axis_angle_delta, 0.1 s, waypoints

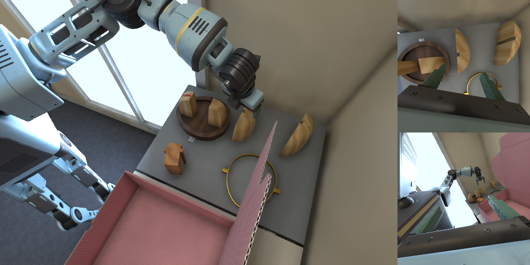R 396 -97 1323, -25 97 -7, 95 23 -21, 110. L 364 739 1050, -5 29 -96, 99 17 0, 80. Base. Camera 629 412 1596, -44 25 -86, 58 81 -6

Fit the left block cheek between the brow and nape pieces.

right position: 0.0 0.0 0.0; rotation: 0.82 0.55 -0.17 0.3
left position: -0.9 3.9 -5.8; rotation: -0.20 -0.05 0.98 15.8
base: 0.0 0.0 0.0
